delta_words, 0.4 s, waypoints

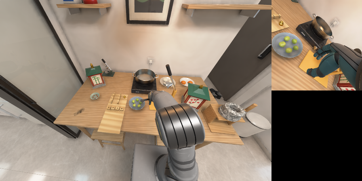R 113 584 447, 0 100 0, 10 0 99, 40, tips 13 13 104, 20 65 105, 5 66 106. Base. Head 6 46. Camera 789, 0 72 70, 100 0 0

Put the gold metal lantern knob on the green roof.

R left 1 open 1t500499500i500500500m500500500 B495615500
